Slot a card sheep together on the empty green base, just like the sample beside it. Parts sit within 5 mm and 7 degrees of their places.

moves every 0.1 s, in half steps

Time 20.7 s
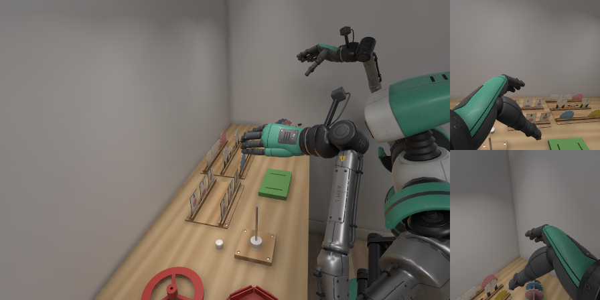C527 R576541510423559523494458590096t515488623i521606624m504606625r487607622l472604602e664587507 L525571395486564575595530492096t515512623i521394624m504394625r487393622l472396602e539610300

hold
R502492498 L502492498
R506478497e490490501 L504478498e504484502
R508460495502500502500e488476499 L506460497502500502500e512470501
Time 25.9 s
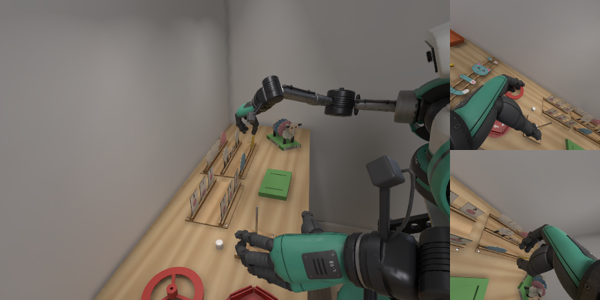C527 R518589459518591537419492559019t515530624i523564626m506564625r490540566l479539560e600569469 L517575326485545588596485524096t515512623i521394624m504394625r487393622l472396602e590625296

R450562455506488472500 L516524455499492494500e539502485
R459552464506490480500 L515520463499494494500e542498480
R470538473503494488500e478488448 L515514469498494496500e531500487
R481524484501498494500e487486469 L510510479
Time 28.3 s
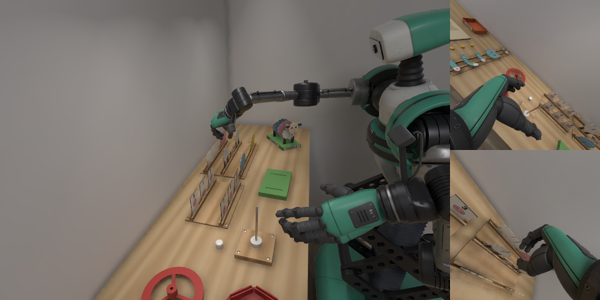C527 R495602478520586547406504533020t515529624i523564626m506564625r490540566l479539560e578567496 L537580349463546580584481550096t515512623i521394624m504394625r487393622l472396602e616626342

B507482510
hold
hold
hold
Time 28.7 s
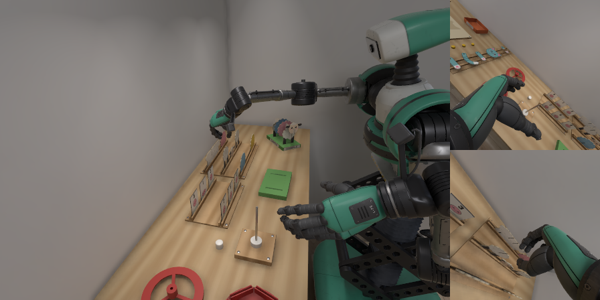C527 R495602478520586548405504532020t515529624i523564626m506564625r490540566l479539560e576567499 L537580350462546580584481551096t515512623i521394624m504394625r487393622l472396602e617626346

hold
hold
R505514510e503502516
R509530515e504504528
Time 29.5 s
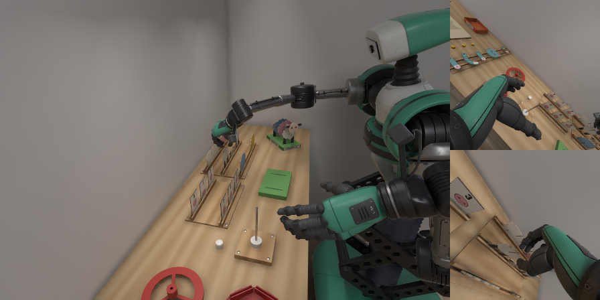C527 R496614481520585548405504532020t515529624i523564626m506564625r490540566l479539560e577571503 L537580350462546580584481551096t515512623i521394624m504394625r487393622l472396602e617626346

R500548498
R500538500
R500522500
hold
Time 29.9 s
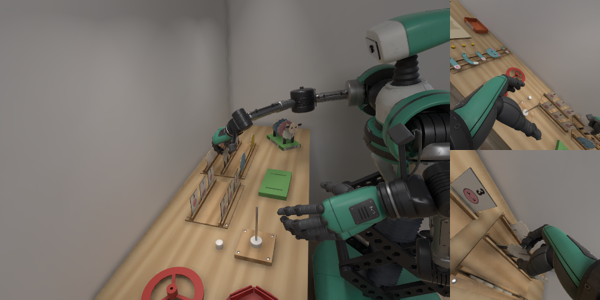C527 R496621481520586548405504532020t515529624i523564626m506564625r490540566l479539560e577575503 L537580350462546580584481551096t515512623i521394624m504394625r487393622l472396602e617626346

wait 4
R502498500
hold
R500498500
hold
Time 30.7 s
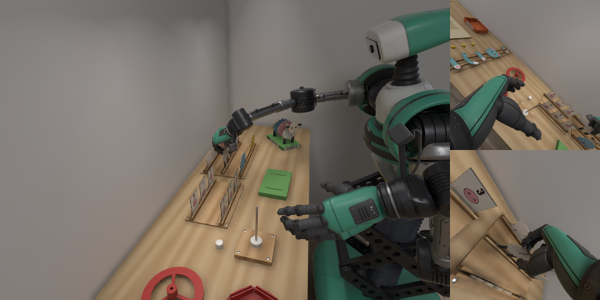C527 R496621481520586548405504532020t515529624i523564626m506564625r490540566l479539560e577575503 L537580350462546580584481551096t515512623i521394624m504394625r487393622l472396602e617626346

hold
Rt500503500i499498500m499498500
Rt500505500i499496499m499496499
Rt500505500i499496499
Rt501506499i499496499m499496498
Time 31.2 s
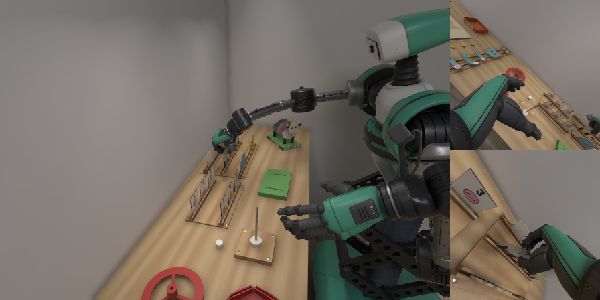C527 R496621481520586548405504532012t515534624i522560625m505561624r490540566l479539560e577575503 L537580350462546580584481551096t515512623i521394624m504394625r487393622l472396602e617626346

Rt501507499i499496499m499496498
Rt501507499i499496499m499496498
Rt501506499i500496499m500496498
Rt501507498i500496498m500496498
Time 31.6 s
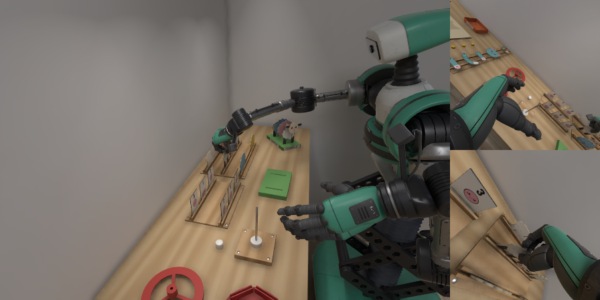C527 R496621481520586548405504532001t516540623i521556624m504557622r490540566l479539560e577575503 L537580350462546580584481551096t515512623i521394624m504394625r487393622l472396602e617626346

Rt501509497i500496498m500496498
hold
Ri499496498m501496498
hold
R500494500
R502476500500498500500m500496498
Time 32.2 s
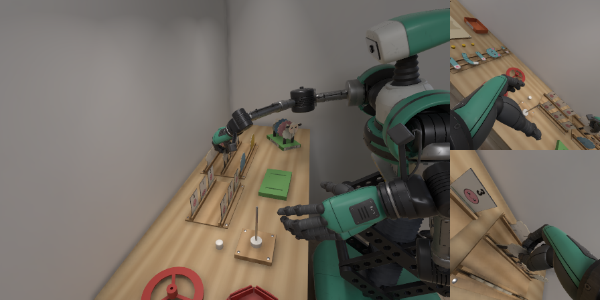C527 R496620481520586548405504532000t516542623i521556623m505556622r490540566l479539560e577575503 L537580350462546580584481551096t515512623i521394624m504394625r487393622l472396602e617626346

R502454498498494500500
R502432500498484500500
R502420500498472500500
R504418500498464500500e508462547
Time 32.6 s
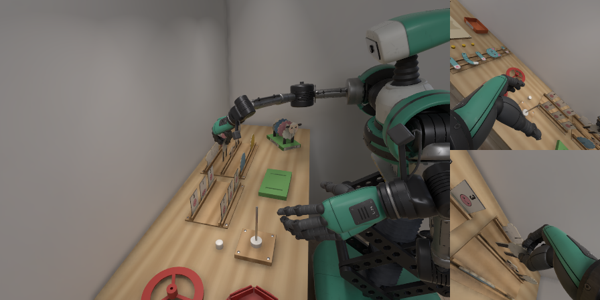C527 R496608481514586549402505521000t517542623i521556623m505555621r490540566l479539560e577570508 L537580350462546580584481551096t515512623i521394624m504394625r487393622l472396602e617626346

R506420501496462498500
R506422497496462498500
R513428491496462498500
R526442476498462498500
